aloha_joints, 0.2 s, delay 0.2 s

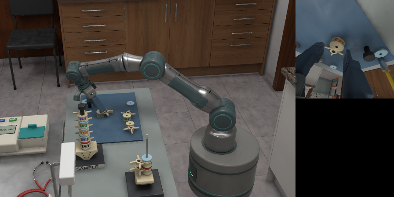R joints 16 49 55 -17 94 139, 619 -245 910, -37 -19 -91, 44 -90 1, 56. Torso joints 34. Base. Camera 614 1538 2044, -12 -84 -53, -99 14 0
[0.282, 0.860, 0.967, -0.292, 1.633, 2.434, 0.63, 0.034, 0.000, 0.000, 0.000]

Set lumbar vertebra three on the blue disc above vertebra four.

[0.277, 0.876, 0.999, -0.290, 1.587, 2.452, 0.63, 0.034, 0.000, 0.000, 0.000]
